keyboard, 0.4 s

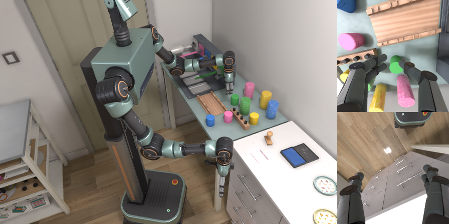R 148 1046 663, 0 100 0, 22 0 98, 126, tips 0 -75 146, 12 74 147, -12 74 147. L 281 1006 1293, 1 100 -2, -6 2 100, 25, tips 0 21 145, 12 -21 146, -12 -21 146. Base. Camera 1976, -7 66 74, 99 10 0

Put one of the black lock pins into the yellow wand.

R> f1 s1 L> s1 B 34 -38 0.0
